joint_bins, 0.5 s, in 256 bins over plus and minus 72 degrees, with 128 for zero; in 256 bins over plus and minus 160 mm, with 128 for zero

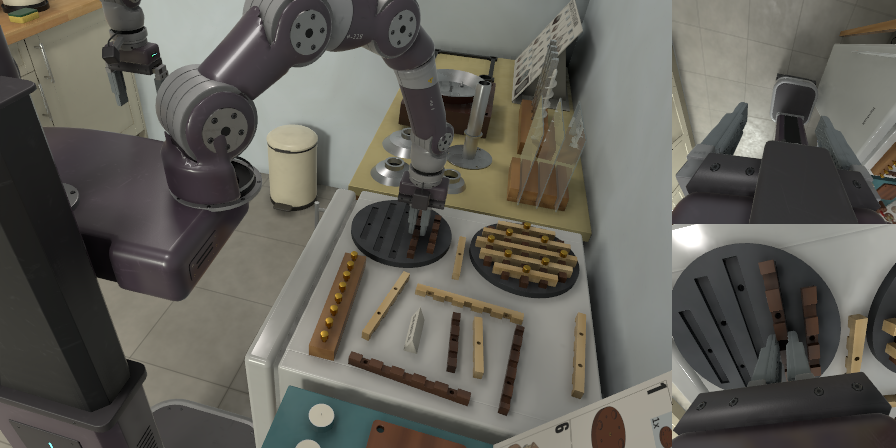R joints 39 52 33 69 -1 25 143, 401 -466 30, 1 -1 -100, -2 -100 1, 13. L joints -7 15 20 115 0 30 7, 387 147 231, 0 0 -100, 0 -100 0, 94. Torso joints 834. Base. Camera -475 -504 704, 76 19 -62, 27 -96 3

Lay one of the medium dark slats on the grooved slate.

128 128 128 128 129 128 127 66 128 128 128 128 128 128 128 255 128 128 128 128
